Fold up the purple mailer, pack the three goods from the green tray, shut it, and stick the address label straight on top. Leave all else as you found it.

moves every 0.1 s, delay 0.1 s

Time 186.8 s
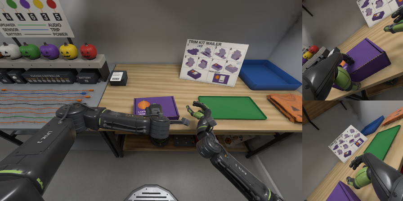C546 R554614346454519587588500547030t516524624i524570625m506570626r490540566l478539559e600620236 L508625337498596527508527404066t515494624i524413625m506413625r491459566l479461559e433584306 E500546

L499505499
L499506499
L499506499m500504501
L499506499
Lm500504502
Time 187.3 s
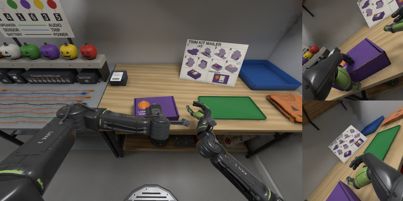C546 R554614347454519587588499547030t516524624i524570625m506570626r490540566l478539559e600620237 L508626337498596528508528404066t515494624i524413625m506413624r491459566l479461559e434585307 E500546

L499506499
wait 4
R500500501
hold
hold
Lm501505502
hold
hold
L499505499
L499503499497501500500
L499499500
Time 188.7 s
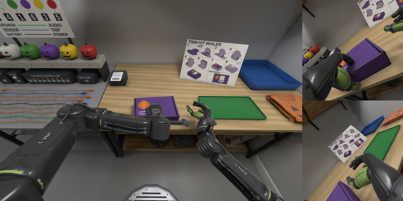C546 R554614347454519587588499547030t516524624i524570625m506570626r490540566l478539559e600620237 L508625337498596528508529405066t515494624i524413625m506413626r491459566l479461559e434585307 E500546

R499499500 L499494500
L499488499m500504500
L499480499m500500499
L499473499m499497499e501486505
L499470499m500496499e501483506
